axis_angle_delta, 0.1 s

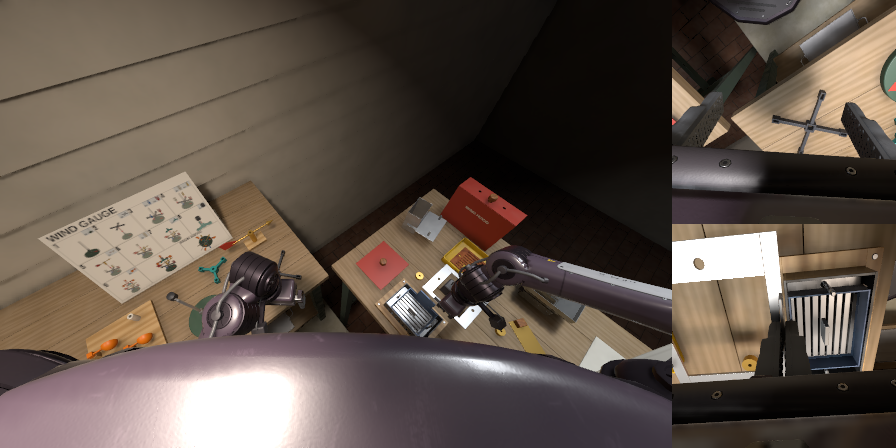R 295 -324 125, 0 0 -100, -64 77 0, 2. L 269 148 234, 0 0 -100, 0 100 0, 110. Base. Camera 122 -2 843, 54 1 -84, 1 -100 0

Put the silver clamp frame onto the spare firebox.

right position: -1.6 5.4 1.2; rotation: 0.28 0.06 0.96 0.1; gripper: 0.0
left position: 0.0 0.0 0.0; rotation: -0.84 -0.54 0.02 0.1
base: 0.0 0.0 0.0
